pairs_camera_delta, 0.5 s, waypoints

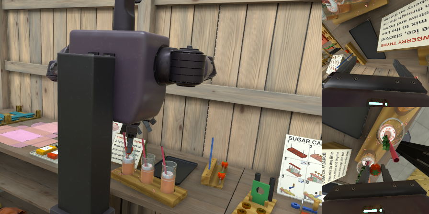R -142 189 1118, -16 97 19, 4 20 -98, 33. L -88 127 1313, 50 86 10, -49 20 85, 110. Base. Camera 570, 7 -98 -19

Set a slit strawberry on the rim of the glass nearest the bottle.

R: position x=-1 y=+10 z=+2 rotation rx=-0.5 ry=-0.1 rz=+0.2 grip=+8 | L: rotation rx=+0.0 ry=+0.0 rz=+0.1 | base forward=+0 left=+0 turn_left=+0.0
